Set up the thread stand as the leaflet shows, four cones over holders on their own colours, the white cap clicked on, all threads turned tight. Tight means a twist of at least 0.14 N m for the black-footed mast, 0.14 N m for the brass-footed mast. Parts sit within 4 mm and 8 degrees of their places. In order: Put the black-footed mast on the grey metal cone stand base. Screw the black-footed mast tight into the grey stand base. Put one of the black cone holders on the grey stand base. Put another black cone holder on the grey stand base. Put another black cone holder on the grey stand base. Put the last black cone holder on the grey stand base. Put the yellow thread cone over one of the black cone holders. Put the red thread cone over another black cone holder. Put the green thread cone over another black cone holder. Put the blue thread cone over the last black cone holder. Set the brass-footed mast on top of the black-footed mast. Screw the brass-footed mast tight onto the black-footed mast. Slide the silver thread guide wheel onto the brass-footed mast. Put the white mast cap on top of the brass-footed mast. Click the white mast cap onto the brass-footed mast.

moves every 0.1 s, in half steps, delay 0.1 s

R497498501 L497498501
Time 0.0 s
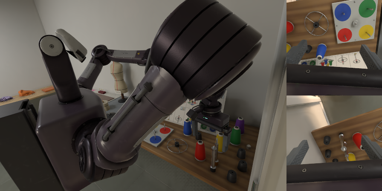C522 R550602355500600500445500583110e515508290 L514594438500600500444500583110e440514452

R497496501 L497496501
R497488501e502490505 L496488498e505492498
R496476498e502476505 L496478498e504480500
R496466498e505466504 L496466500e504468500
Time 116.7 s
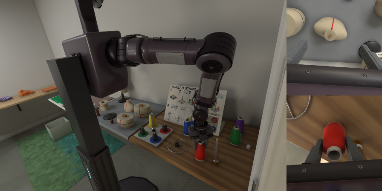C522 R558648395500600500600500495045e549519349 L434594569500600500428500569110e374500535

R497472501
R491460514501504498500
R482454529500508500500
R465458556500512500500
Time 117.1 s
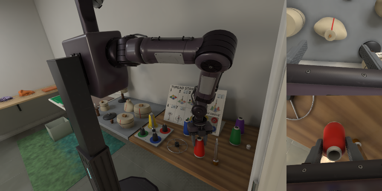C522 R556641397500600500600500493045e547517346 L434594569500600500428500569110e374500535

R451466581500516500500
R445470594500520500500
R444466597500524500500
R443462595500526500500e537512588
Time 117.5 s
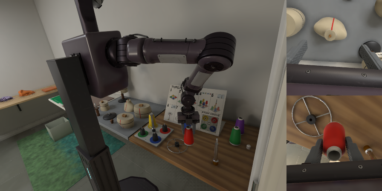C522 R546634415500600500598500480045e552519353 L434594569500600500428500569110e374500535

R444460593500528500500e535508596
R444458591500528500500e529508599
R442460592500526500500e522512605
R443464595500526500500e515508615
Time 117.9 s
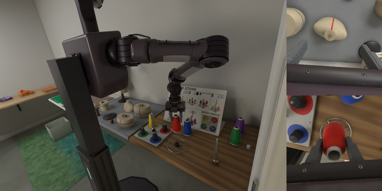C522 R534625436500600500592500461045e559521373 L434594569500600500428500569110e374501535

R443474595500524500500
R449490586502520501500
R455508574502516501500
R469524547500512500500
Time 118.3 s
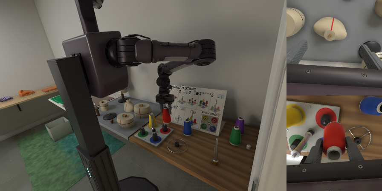C522 R522622456500600500585500447045e560524397 L434594570500600500428500569110e373501535

R485532522500508500500
R496522505
hold
R500500496
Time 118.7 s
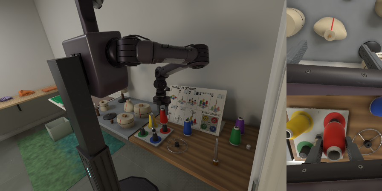C522 R519627462500600500582500443045e558528406 L434594570500600500428500569110e373501535

hold
hold
hold
hold
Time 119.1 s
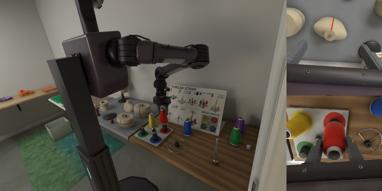C522 R519627461500600500582500443045e558528406 L434594570500600500428500569110e373501535

R503498497
hold
hold
hold
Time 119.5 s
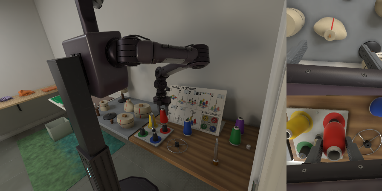C522 R519627461500600500582500443045e558528406 L434594570500600500428500569110e373501535

R501506498
R501514498
R501534498
R501550498
R500558496
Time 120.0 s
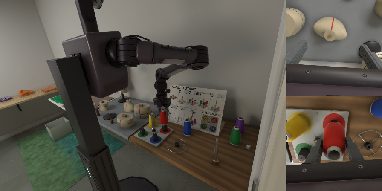C522 R520631462500600500582500443045e557530406 L434594570500600500428500569110e373501535

R500556496
R501544498
R499530497502500501514
R499516497
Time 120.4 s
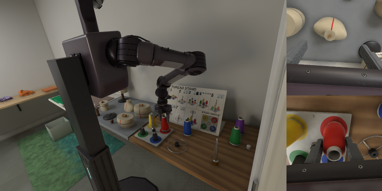C522 R520643462500600500582500443045e555536408 L434594570500600500428500569110e373501535

hold
hold
hold
hold
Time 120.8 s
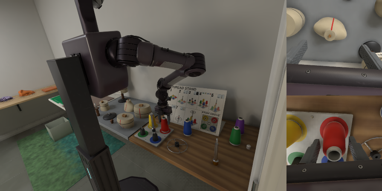C522 R520645461500600500582500443059e555537407 L434594570500600500428500569110e373501535

hold
hold
R501480498e504484506
R501460498e507476503
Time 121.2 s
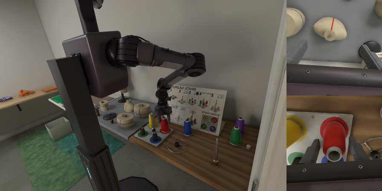C522 R520645461500600500582500443059e555537407 L434594570500600500428500569110e373501535

R499444497
R503436495500500500506
R518440489
R541452477
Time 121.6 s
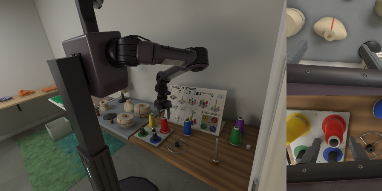C522 R521631461500600501582500443059e558529404 L434594570500600500428500569110e373501535

R572470463
R598486451500498500500
R610496443
R611502441500498500500
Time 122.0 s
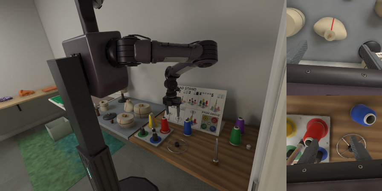C522 R538627453500600501582500443065e560525393 L434594570500600500428500569110e373501535

R613506442e498480442
R612508444500498500500
R611508446
R614506445
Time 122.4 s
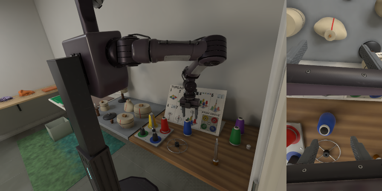C522 R562628441499600500583501444065e560521378 L434594569500600500428500569110e373501535

R614506445501498498500
R612508444
R610506443498498499500
R611504446e504502524
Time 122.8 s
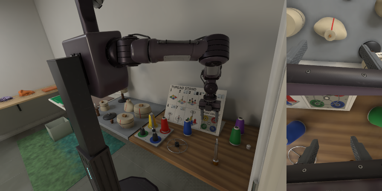C522 R588630429500600501584501445065e559520373 L434594569500600500428500569110e373501535

R609504447e505504533
R606502448501498498500e507510543
R585500456
R561498469
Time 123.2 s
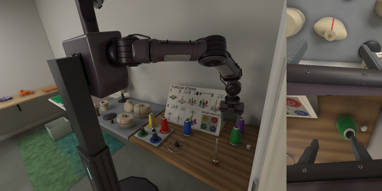C522 R613631417499600500584501446065e560522380 L434594569500600500428500569110e373501535

R530498483
R507498494
hold
hold
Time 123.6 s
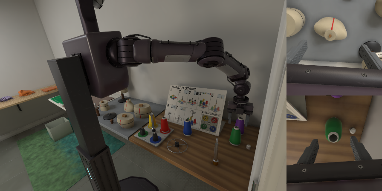C522 R617631415500600501584500446065e560523383 L434594569500600500428500569110e373501535

hold
hold
R496498500
hold
R496498498
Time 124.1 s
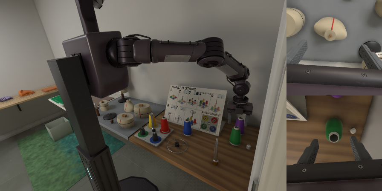C522 R617631415500600500584500446065e560523383 L434594569500600500428500569110e373501535

hold
hold
R496518498
R495538497
R496552498
